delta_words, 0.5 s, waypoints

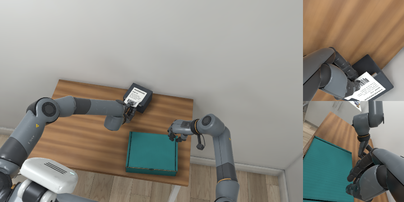R 197 1162 646, -6 100 4, -90 -7 42, 5, tips 17 36 124, 24 58 124, 6 58 125, -14 58 121. L -12 1247 879, 45 5 89, 2 -100 5, 0, tips 17 -41 123, 24 -51 125, 6 -53 124, -13 -47 121. Base. Camera 1323, 6 81 59, 100 -8 0

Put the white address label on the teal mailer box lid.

R right 1 up 1 open 1t500500500i500501500m500500499r500500500 L right 2 up 14 away 4 tipnear 13 tipleft 7t504475488i499517492m500506497r500500500
